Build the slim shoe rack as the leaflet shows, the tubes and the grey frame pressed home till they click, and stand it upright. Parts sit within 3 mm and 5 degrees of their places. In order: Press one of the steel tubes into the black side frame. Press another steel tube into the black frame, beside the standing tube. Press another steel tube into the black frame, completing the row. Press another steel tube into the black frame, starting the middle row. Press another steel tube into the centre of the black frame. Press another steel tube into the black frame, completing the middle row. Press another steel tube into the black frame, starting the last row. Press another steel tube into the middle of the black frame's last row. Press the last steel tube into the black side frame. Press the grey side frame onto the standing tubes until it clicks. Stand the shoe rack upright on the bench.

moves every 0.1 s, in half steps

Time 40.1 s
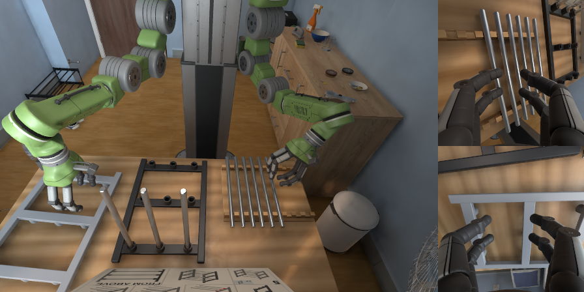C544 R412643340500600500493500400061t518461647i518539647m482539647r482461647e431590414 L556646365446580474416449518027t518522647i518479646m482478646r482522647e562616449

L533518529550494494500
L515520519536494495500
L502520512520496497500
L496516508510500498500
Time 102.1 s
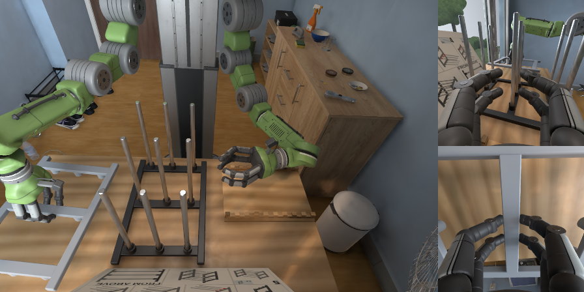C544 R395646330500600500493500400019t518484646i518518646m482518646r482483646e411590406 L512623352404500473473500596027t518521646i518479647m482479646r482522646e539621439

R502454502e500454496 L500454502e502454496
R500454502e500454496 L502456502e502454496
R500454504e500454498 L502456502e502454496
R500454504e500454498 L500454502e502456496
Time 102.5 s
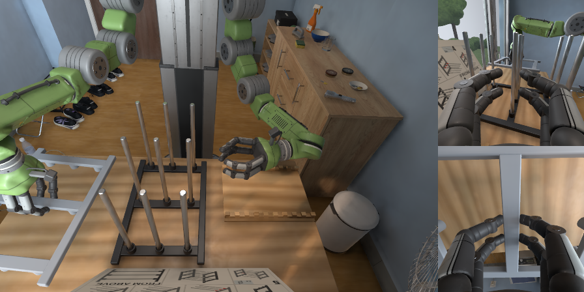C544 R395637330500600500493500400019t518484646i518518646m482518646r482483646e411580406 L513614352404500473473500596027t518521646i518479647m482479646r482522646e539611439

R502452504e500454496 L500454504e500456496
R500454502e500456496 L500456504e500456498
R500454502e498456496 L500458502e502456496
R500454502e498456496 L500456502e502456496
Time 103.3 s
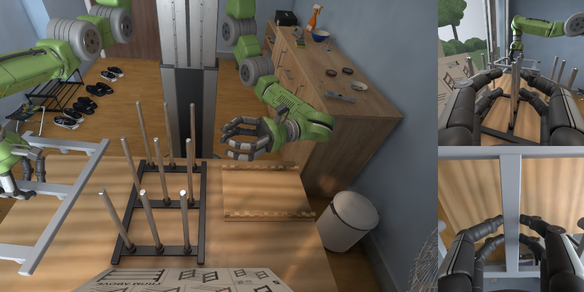C544 R395619330500600500493500400019t518484646i518518646m482518646r482483646e411562406 L512596352404500473473500596027t518521646i518479647m482479646r482522646e539594439

R500468502e498464496 L502470502e502460496
R500482504e500478496 L500482502e502474496
hold
hold
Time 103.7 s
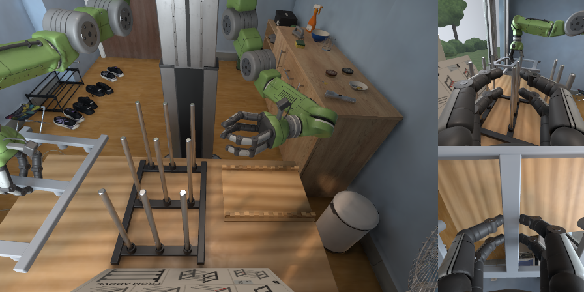C544 R395616330500600500493500400019t518484646i518518646m482518646r482483646e411558406 L512593352404500473473500596027t518521646i518479647m482479646r482522646e539588439

hold
R502494502
hold
R502488504
R500476504
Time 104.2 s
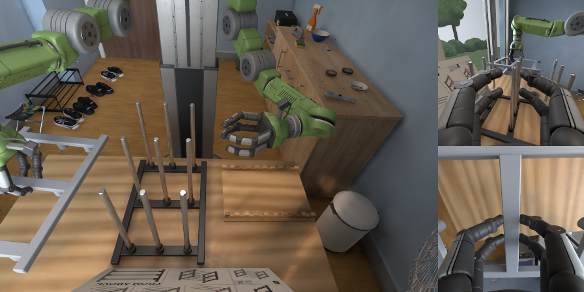C544 R395616330500600500493500400019t518484646i518518646m482518646r482483646e411558406 L512593352404500473473500596027t518521646i518479647m482479646r482522646e539588439

R504452506
R514424511500498500500
R531408517
R549406522500496500500e522464511
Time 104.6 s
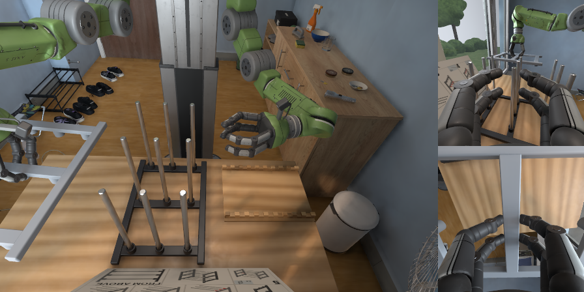C544 R398603332500600500494500400019t518484646i518518646m482518646r482483646e413551407 L512593352404500473473500596027t518521646i518479647m482479646r482522646e539588439

R567418529500496500500r500543472e530476511
R583432529500496500500
R595448530502496498500
R601460530502496498500e543482518
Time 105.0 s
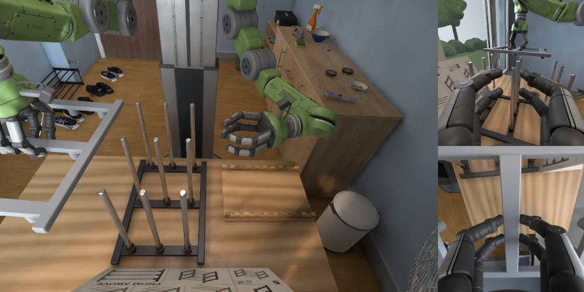C544 R414588337500600499497499400019t518484646i518518646m482518646r482483646e420546412 L512593352404500473473500596027t518521646i518479647m482479646r482522646e539588439

R603468530e546492514
R605476528500498500500e546496512
R607480526502496500500e546494510
R607484526502496498500e546490510 Le500500496
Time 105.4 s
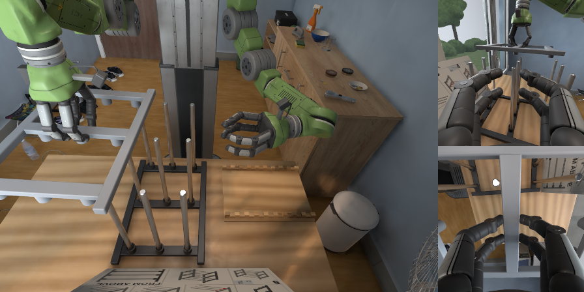C544 R435583342499600499499499400019t518484646i518518646m482518646r482483646e429545416 L513593352404500473473500596027t518521646i518479647m482479646r482522646e539588439

R609488526500496498500
R607492524e546496506
R605494522500496500500e546498500
R599496518e544496496
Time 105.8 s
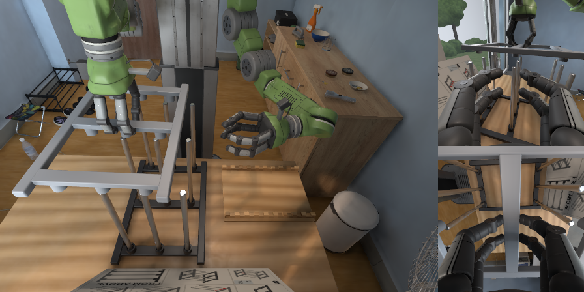C544 R455582346500600499501499400019t518484646i518518646m482518646r482483646e439544417 L513593352404500473473500596027t518521646i518479647m482479646r482522646e539589439

R580500513500498498500e536496497
R550504508e522502497
R522504505e512504496
Re504502496
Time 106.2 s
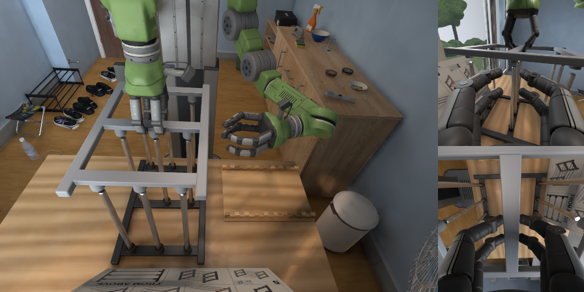C544 R470583347500600499502499400019t518484646i518518646m482518646r482483646e444544417 L513593352404500473473500596027t518521646i518479647m482479646r482522646e539589439

R498498504
hold
hold
hold
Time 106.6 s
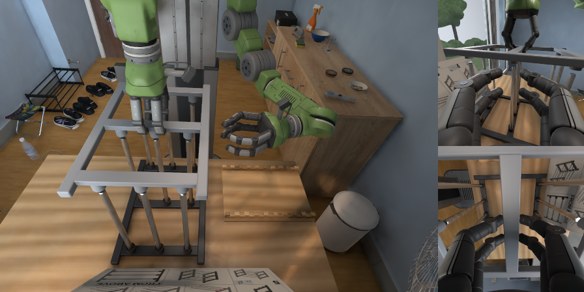C544 R470583348500600499502499400019t518484646i518518646m482518646r482483646e444544417 L513593352404500473473500596027t518521646i518479647m482479646r482522646e539589439

hold
R496498502
hold
hold
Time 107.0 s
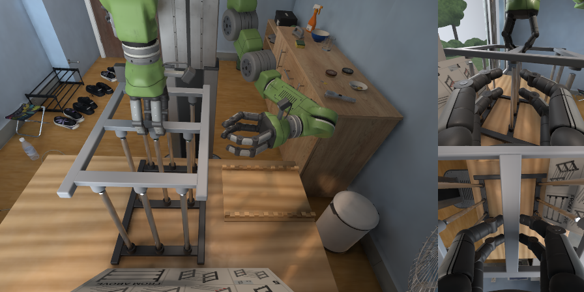C544 R470583347500600499502499400019t518484646i518518646m482518646r482483646e444544417 L513593352404500473473500596027t518521646i518479647m482479646r482522646e539589439

hold
R498504504500498500500
R498512506
R498518506
R498522504
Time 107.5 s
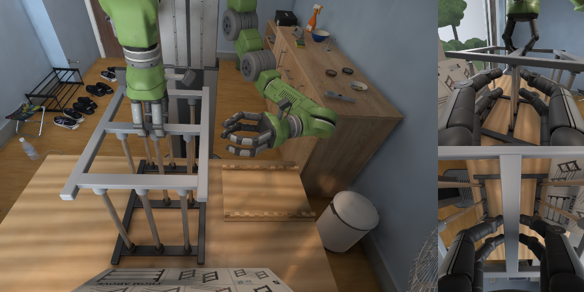C544 R470586348500600499503499400019t518484646i518518646m482518646r482483646e444546417 L513593352404500473473500596027t518521646i518479647m482479646r482522646e539589439

R498526502
R498528502
R496528504502500502500
R498526504r500542473
